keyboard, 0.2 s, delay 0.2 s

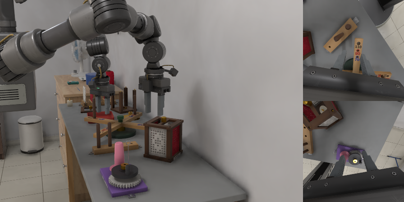R 10 291 1098, 0 100 0, 73 0 -69, 48. L -218 369 1399, 0 100 1, -82 0 57, 40. Base. Camera 541, 0 23 97, 100 0 0

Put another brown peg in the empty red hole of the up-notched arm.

L> d8 f2 s13 e1
